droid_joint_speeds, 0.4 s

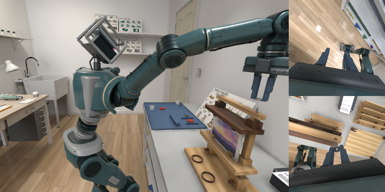R joints -4 132 -21 46 -44 103 -39, 275 -682 399, 0 0 -100, -12 -99 0, 19. L joints 103 82 -94 128 98 -97 46, 329 333 166, -1 0 -100, 0 -100 0, 46. Torso joints 351. Base. Camera -292 -778 514, 63 73 -28, 76 -64 3

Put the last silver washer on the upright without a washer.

[-0.03, -0.01, 0.01, 0.02, 0.00, -0.03, 0.02, 1.00, 0.00, 0.00, 0.00, 0.00, 0.00, 0.00, 0.00, 0.58, 0.000, 0.000, 0.000, 0.000]
